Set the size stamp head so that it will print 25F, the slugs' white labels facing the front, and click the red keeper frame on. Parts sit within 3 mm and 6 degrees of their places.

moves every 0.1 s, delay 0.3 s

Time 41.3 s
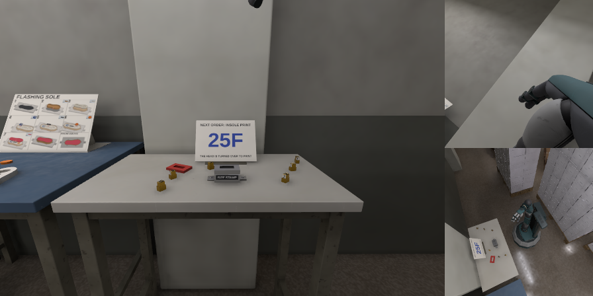C515 R504462312452554569478416550096t515488623i521606624m504606625e548545247 E506515

hold
E490509
E465531
E431560
E403584
E391594
E401586
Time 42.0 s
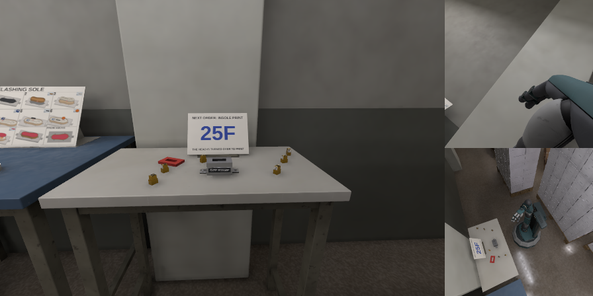C518 R498461312447554566475416549096t515488623i521606624m504606625e547543250 E502519

E430561
hold
hold
hold
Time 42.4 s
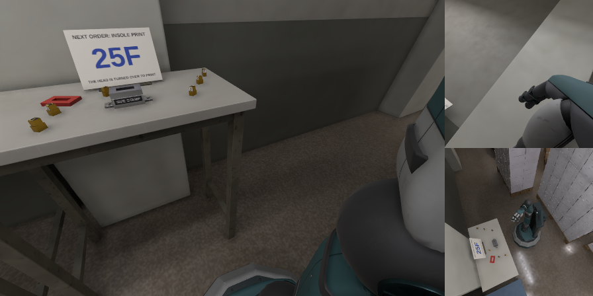C539 R463452306425554538457416534096t515488623i521606624m504606625e533535270 E478540

hold
hold
hold
hold
B500500502
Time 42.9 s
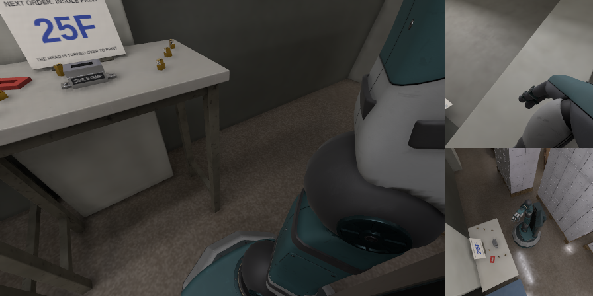C544 R456451303422554531454416530096t515488623i521606624m504606625e529534274 E473544

B500500508
B500500516
B500500524
B500500531
B500500538
B500500545
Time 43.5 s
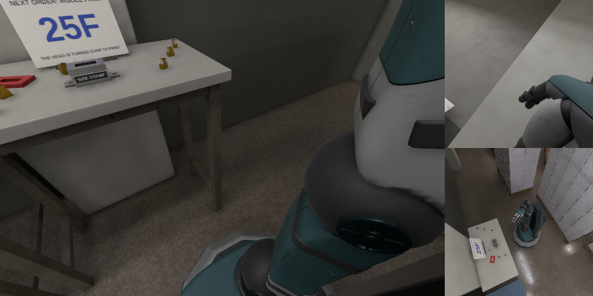C544 R456451303422554531454416530096t515488623i521606624m504606625e529534274 E473544

B500500551
R500500499 B500500557
B500500563
B500500569
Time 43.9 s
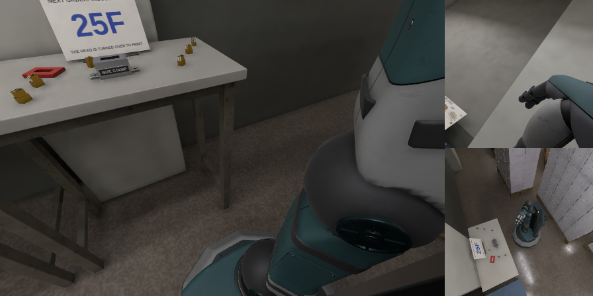C544 R456451303422554531454416530096t515488623i521606624m504606625e529534274 E473544

R500500500500500500500 B500500573
B500500577
B500500580
B500500583
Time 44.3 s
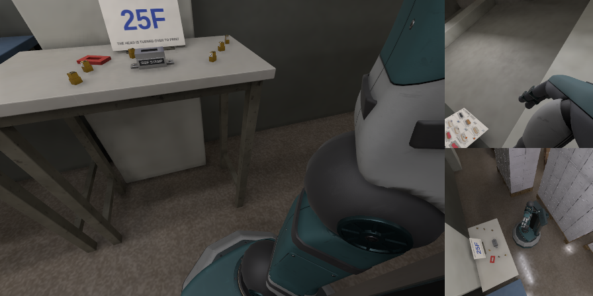C544 R456451303422554531454416530096t515488623i521606624m504606625e529534274 E473544

B500500585
B500500587
B500500588
B500500588
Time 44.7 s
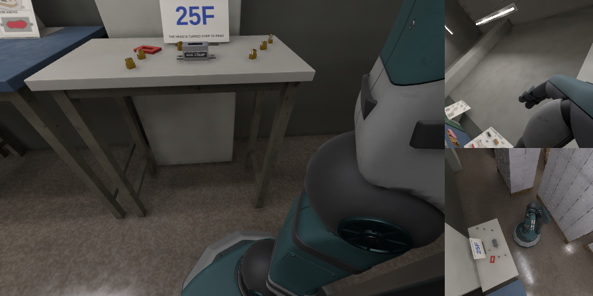C544 R456451303422554531454416530096t515488623i521606624m504606625e529534274 E473544

B500500587
B500500587
B500500585
B500500582
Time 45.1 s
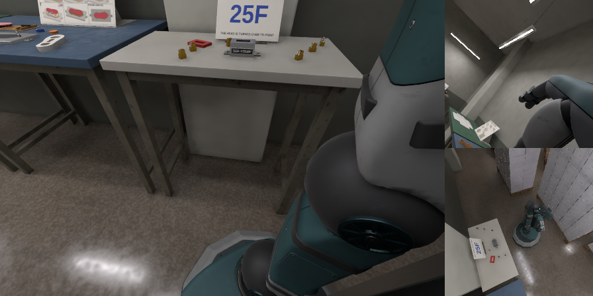C544 R456451303422554531454416530096t515488623i521606624m504606625e529534274 E473544

B500500579
B500500576
B500500571
B500500566
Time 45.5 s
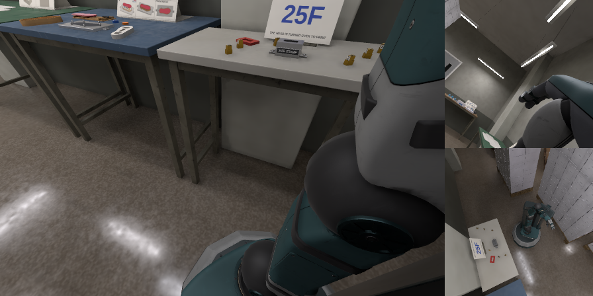C544 R456451303422554531454416530096t515488623i521606624m504606625e529534274 E473544

B500500561
B500500555
B500500549
B500500542
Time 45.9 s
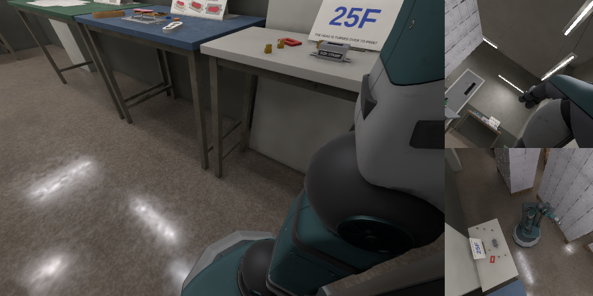C544 R456451303422554531454416530096t515488623i521606624m504606625e529534274 E473544

B500500535
B500500527
B500500520
B500500513
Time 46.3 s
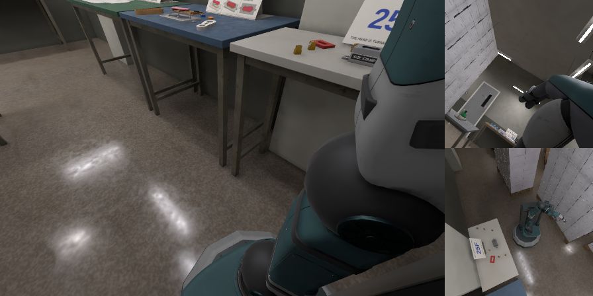C544 R456451303422554531454416530096t515488623i521606624m504606625e529534274 E473544

R500500501
B501500496
B504500487
B507500477
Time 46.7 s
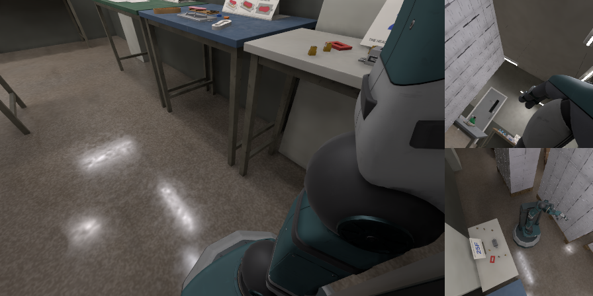C544 R456451303422554531454416530096t515488623i521606624m504606625e529534274 E473544

B510500468
R500500500500500500500 B512500460
R500500501 B515499452
B517499444
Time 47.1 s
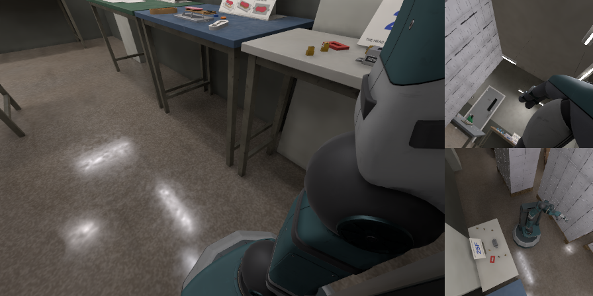C544 R456451304422554531454416530096t515488623i521606624m504606625e529534274 E473544

B519499438
B521499432
R501500501 B523498426
B524498421
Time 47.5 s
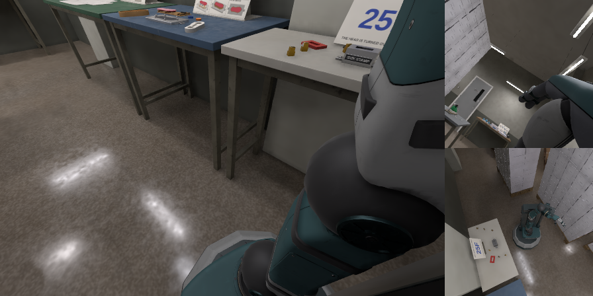C544 R456451304422554531454416530096t515488623i521606624m504606625e529534274 E473544

R501500500500500500500 B525498419
R500500500 B526498418
B526498416
B526498415
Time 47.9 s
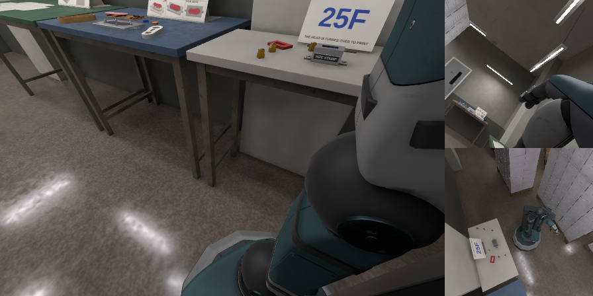C544 R456451304422554531454416530096t515488623i521606624m504606625e530534274 E473544

B526498415
B526498416
B525498419
B524498423
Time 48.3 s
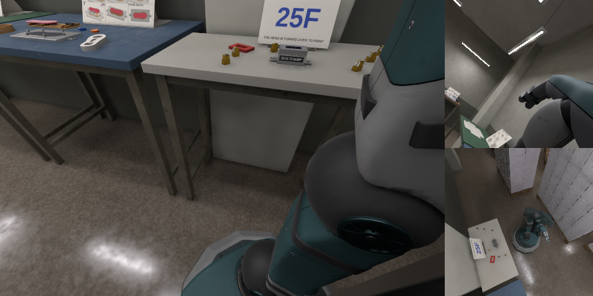C544 R456451304422554531454416530096t515488623i521606624m504606625e529534274 E473544

B522498428
B521498434
B519498440
B517499447
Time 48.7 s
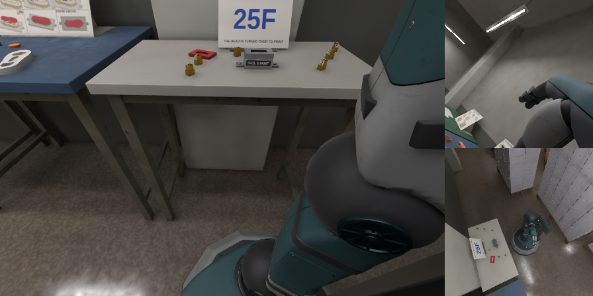C544 R456451304422554531454416530096t515488623i521606624m504606625e530534274 E473544

B514499455
B511499462
B509499471
B506499480
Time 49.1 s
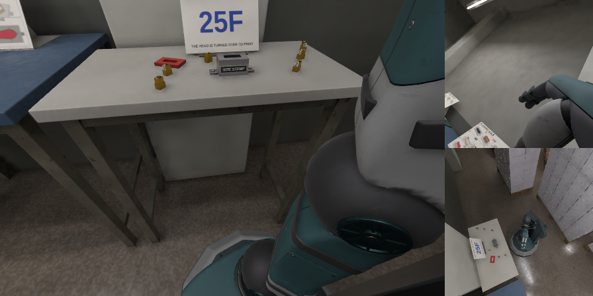C544 R456451304422554531454416530096t515488623i521606624m504606625e530534274 E473544

R500500500 B503499489
hold
hold
hold
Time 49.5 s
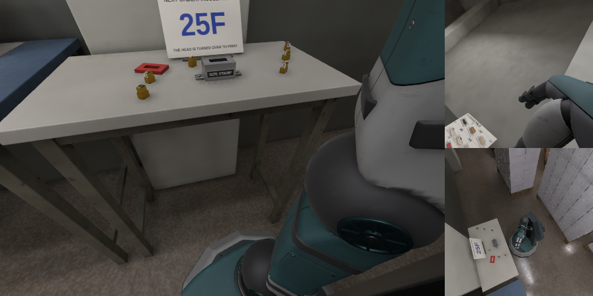C544 R456451304422554531454416530096t515488623i521606624m504606625e530534274 E473544

Rm500499500 B500500500
Ri498500500m500485500
Ri496500500m500453485
Ri495500500m501445465
Rm502459453
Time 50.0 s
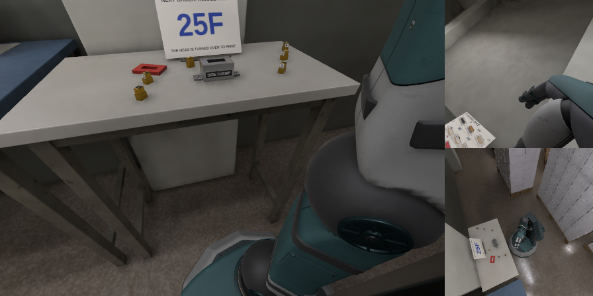C544 R456451304422554531454416530096t515488623i521606624m504606625e530534274 E473544

Ri498500500m502483465
Rm501495483
hold
hold
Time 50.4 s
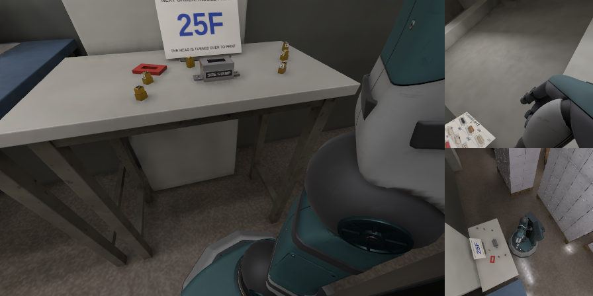C544 R456451304422554531454416530073t515488623i516605624m505548592e530534274 E473544

R499503504499501499500t500511501i500489501m500500499
R498506510498503498500
R497512519496506496500t500513501i500487500
R497517527494509494500t500510496i499487489
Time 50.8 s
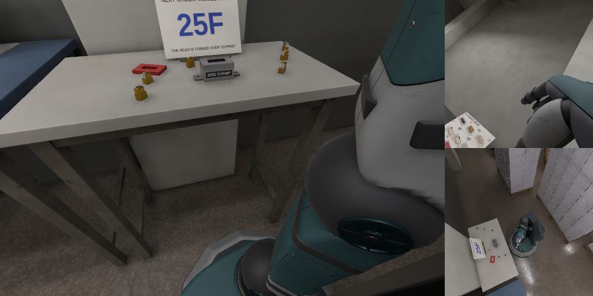C544 R456451304422554531454416530071t515488623i516605624m506543575e530534274 E473544

R498524538492512492500t500512489i500486483
R500529547489515491500t501513483i501489485
R505534553487517490500t501510486i502491492
R512537557486519490500t501511492i501491498
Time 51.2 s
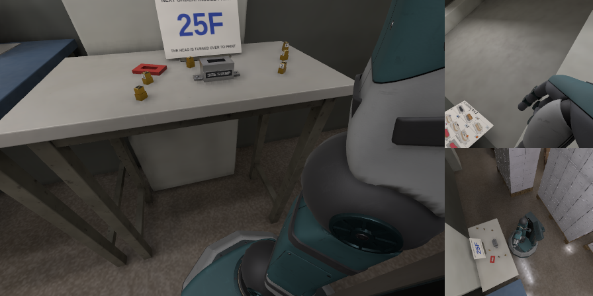C544 R455456311428560534452421538047t515503624i515587623m506544574e528534274 E473544

R519538557485520490500t499503498i500498499
R525538557484520491500t500511497i501491497m500500497
R531538554484520492500t500502499i500498500m500500499
R537537551484521493500t501502500m500500501
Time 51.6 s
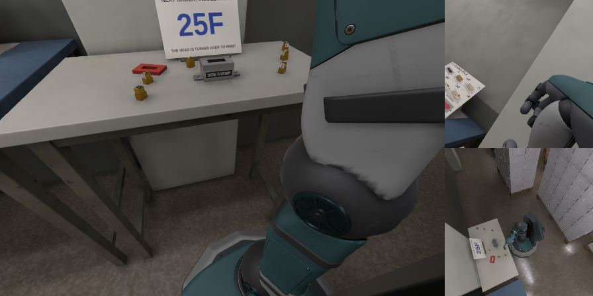C544 R457470331445575537454436561025t517518607i517573608m506544574e524534276 E473544

R543537548484521494500t501500501
R547537545483521495500t500504499i501494498m500500499
R553536539483521496500t500501500i500501500m500500501
R556536536483521497500t500499500m500500501
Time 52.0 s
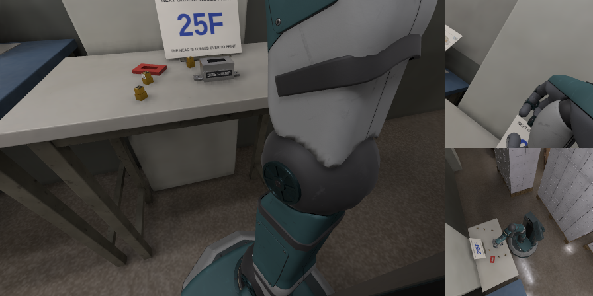C544 R468486352463588531469457585017t517524606i517569607m506544573e520534282 E473544

R560535530483521498500i499503501m500500501
R562535526483522498500
R565534519483522499500
R567533515482522500500
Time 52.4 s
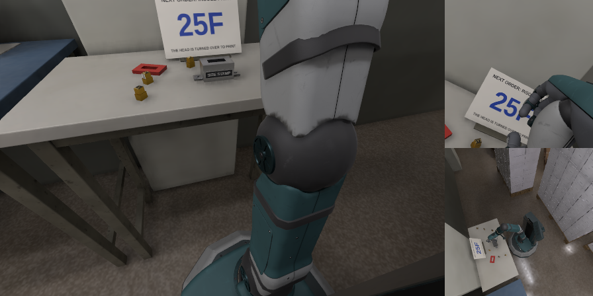C544 R487501368475595517495481598015t517525606i517569607m506543575e519534288 E473544

R565530508483521501500
R561527504485519502500
R552522499488516502500
R542517498490513502500
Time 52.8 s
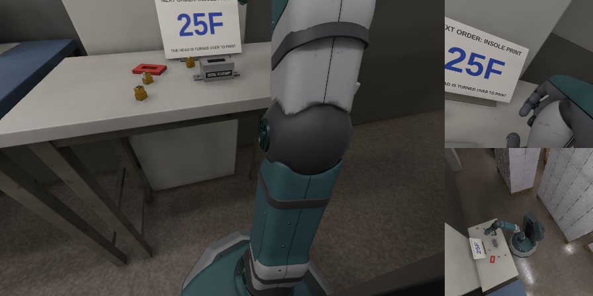C544 R511515376478597500525506597017t517524606i517569608m506544575e522535295 E473544

R529511497494508501500
R519507498496505500500
R511503498
hold
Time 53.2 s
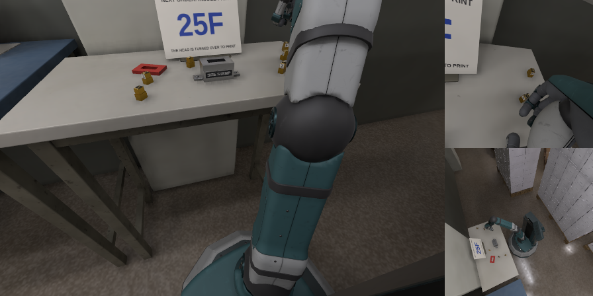C544 R531525377473596488546524585017t517524606i517569608m506544575e526537299 E473544

R502500499500500500500
R501500500
hold
hold
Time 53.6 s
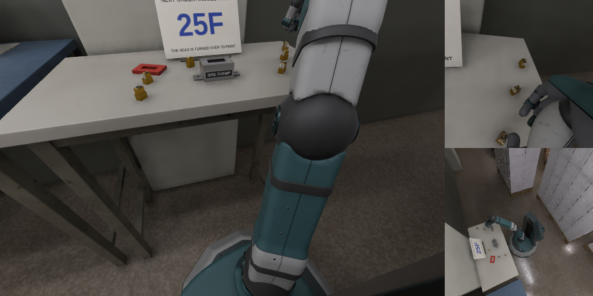C544 R536526376472595486550527583017t517524606i517569608m506544575e528537300 E473544

hold
Re499495495
Re498492491
Re497488488
Re496484484
Re496479479
Re496479479
Re496479479
Re496479479
Re496479479
Re496479479
Re496479479
Re496479479
Re496479479
Re496479479
Re496479479
Re496479479
Re496479479
R500501500e497487486
Re496479479
Re497485485
Re499493493
Re499493494
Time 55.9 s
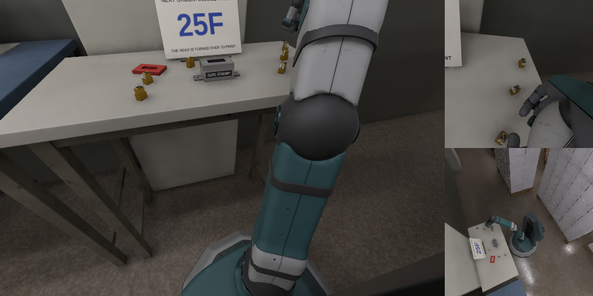C544 R536528376472595486550527582017t517524606i517569608m506544575e527536298 E473544

R500500500
hold
hold
R500497500e500497500
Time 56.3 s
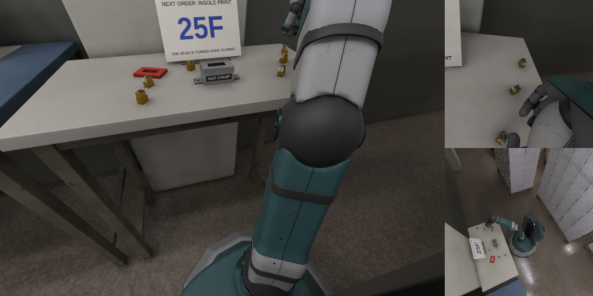C544 R536529376472595486550527582017t517524606i517569608m506544575e527536296 E473544

R500494500e500493500
R500490500e500489500
R500487500e500487500
R500484500e500483500
R500481500e500480500
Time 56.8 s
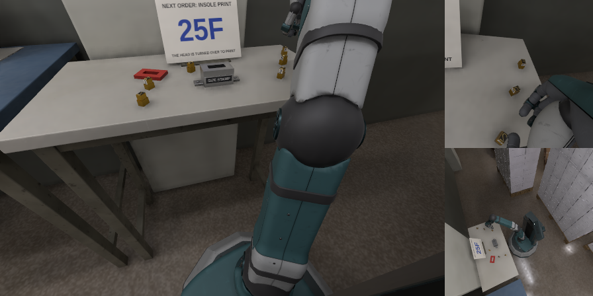C544 R536529376472595486550527582017t517524606i517569608m506544575e527536296 E473544

R500478500e500479501
R500475500e501480505
R500474500e502481508
R500477501e501481505
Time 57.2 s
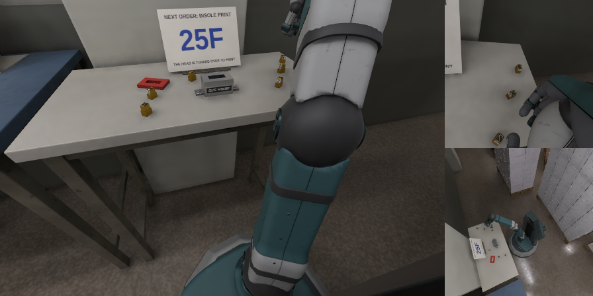C544 R536529376472595486550527582017t517524606i517569608m506544575e527537297 E473544

R500480500e500479501
R500480500e500479499
R500479500e500479500
R500479500e500479501
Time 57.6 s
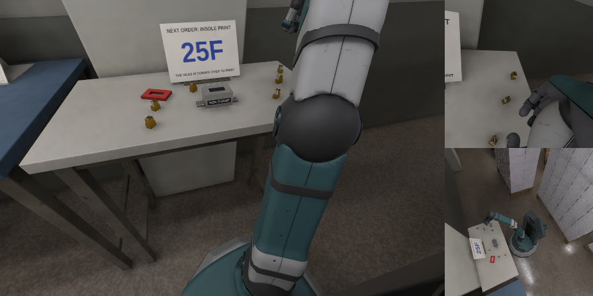C544 R536527377472595486550527582017t517524606i517569608m506544575e527538299 E473544

R500480500e500479499
R500479500e500479500
R500479500e500479500
R500480500e500479499
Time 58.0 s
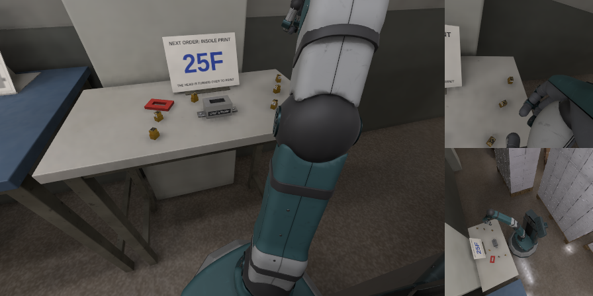C544 R536527376472595486550527582017t517524606i517569608m506544575e527538299 E473544

R500480500e500479499
R500478500e500479501
R500478500e500479501
R500479500e500479500
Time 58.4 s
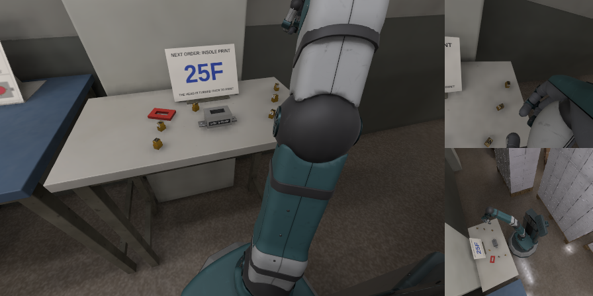C544 R536528376472595486550527582017t517524606i517569608m506544575e527538299 E473544

R500480500e500479499
R500480500e500479500
R500479500e500479500
R500479500e500479500
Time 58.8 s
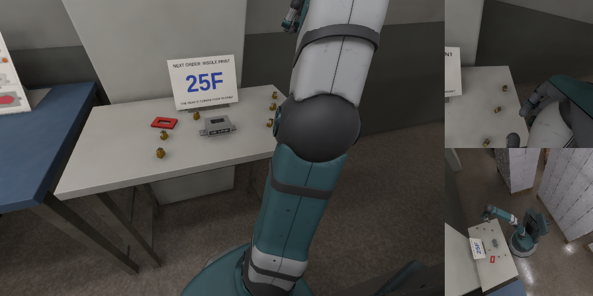C544 R536527376472595486550527582017t517524606i517569608m506544575e527538299 E473544

R500479500e500479500
R500480500e500479499
R500480500e500479499
R500480500e500479499
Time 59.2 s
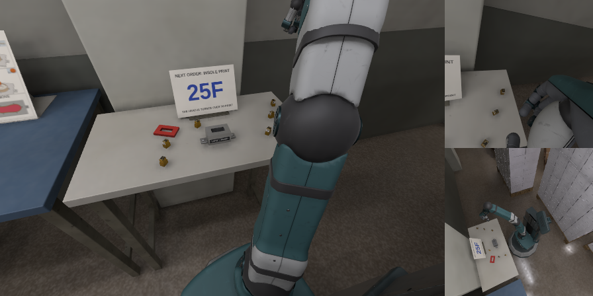C544 R536527377472595486550527582017t517524606i517569608m506544575e527538299 E473544

R500479500e500479499
R500478500e500479501
R500479500e500479500
R500479500e500479501
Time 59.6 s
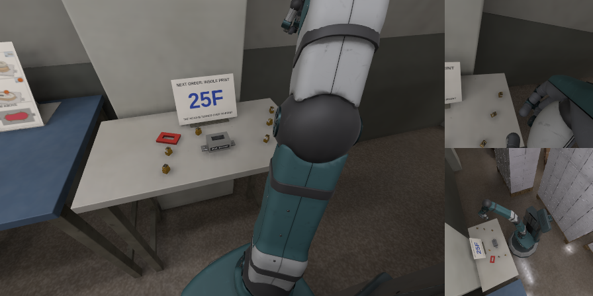C544 R536528377472595486550527582017t517524606i517569608m506544575e527538299 E473544

R500480500e500479499
R500479500e500479500
R500479500e500479500
R500479500e500479500
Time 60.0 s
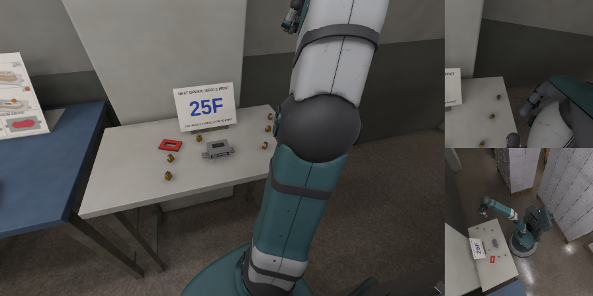C544 R536527376472595486550527582017t517524606i517569608m506544575e527538299 E473544

R500480500e500479499
R500479500e500479500
R500479500e500479500
R500479500e500479501
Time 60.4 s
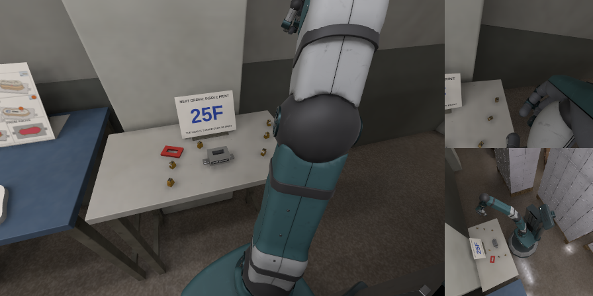C544 R536528377472595486550527582017t517524606i517569608m506544575e527538299 E473544

R500480500e500479499
R500479500e500479500
R500479500e500479500
R500481500e500478498
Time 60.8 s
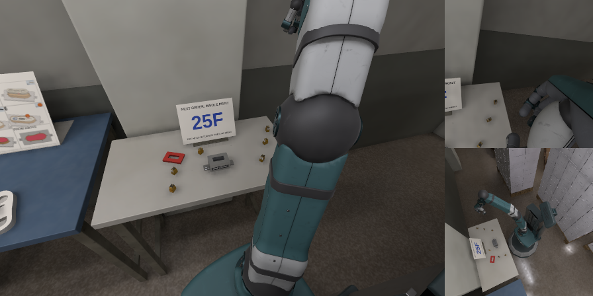C544 R536527376472595486550527582017t517524606i517569608m506544575e527538299 E473544

R500484500e499477493
R500487499e498480493
R500491500e499487496
R500495500e500494500
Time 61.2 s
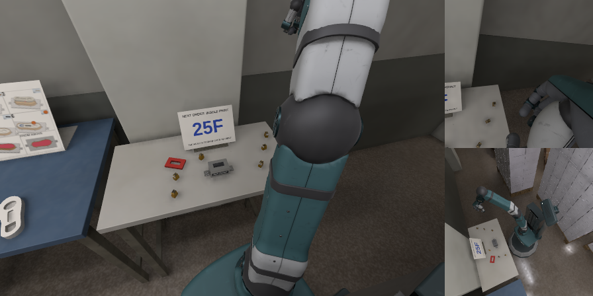C544 R536528377472595486550527582017t517524606i517569608m506544575e527537298 E473544

Re500498501
hold
hold
hold
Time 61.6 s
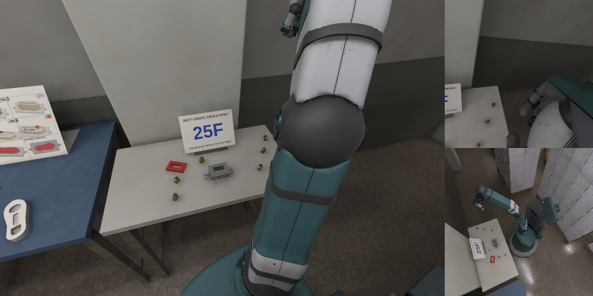C544 R536529376472595486550527582017t517524606i517569608m506544575e527536296 E473544

R501506500499500500500
R501515500498500500500
R500528499497500501500
R500539499496500501500
R500552499494500501500
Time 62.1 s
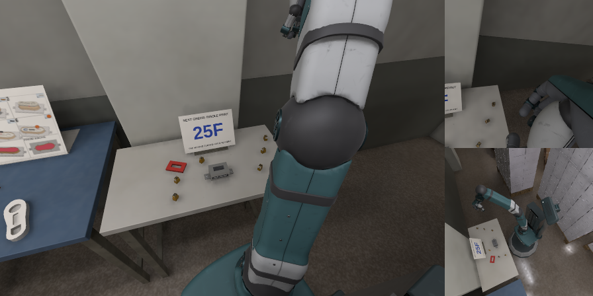C544 R536531376472595485550528582017t517524606i517569608m506544575e527536296 E473544

R501561499493500501500
R501565498493500501500
R501566498493500501500
R501566498493500501500
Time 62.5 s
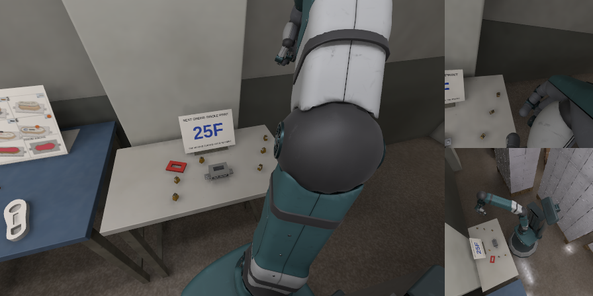C544 R536549376471593478549535580017t517524606i517569608m506544575e525534287 E473544

R502566499493500501500
R502566498493500502500
R501566498493500502500
R501566499493500502500
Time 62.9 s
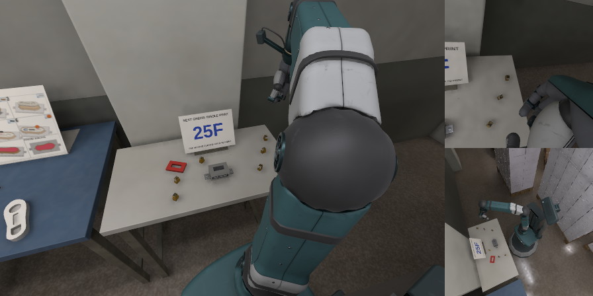C544 R536577375469590468548544576017t517524606i517569608m506544575e524534281 E473544

R501565499493500502500
R501566499493500502500
R500564498494500501500
R500556498495500501500
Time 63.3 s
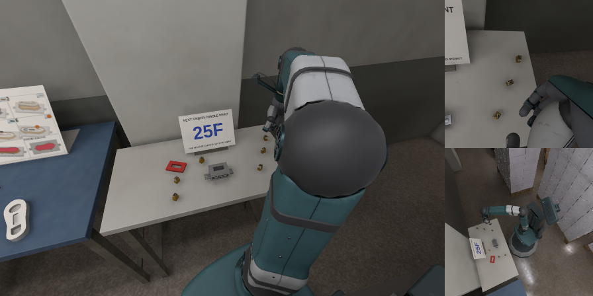C544 R536605374467585459547553571017t517524606i517569608m506544575e525534285 E473544

R500547499497500501500
R500534500
R500521500500500500500
R500509500
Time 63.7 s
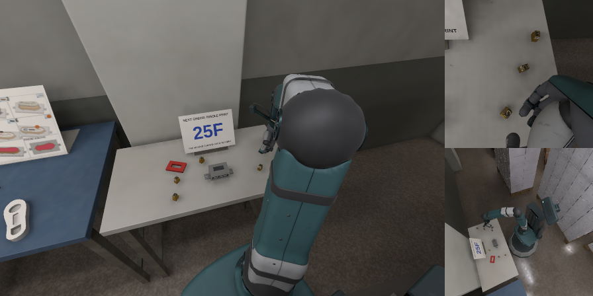C544 R536630373465580451546560565017t517524606i517569608m506544575e527536296 E473544

hold
R500500500
hold
Rt501504503
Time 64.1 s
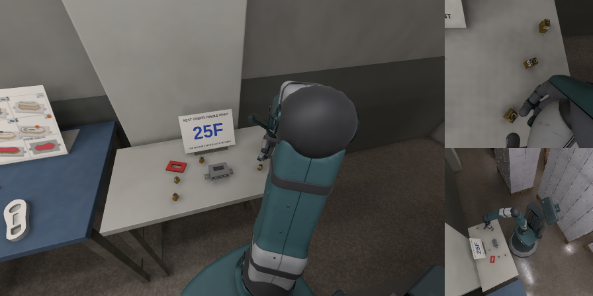C544 R536638373465580450546561565017t517524606i517569608m506544575e528537301 E473544

Rt501519502
Rt501520502
Rt501515502
Rt500506503
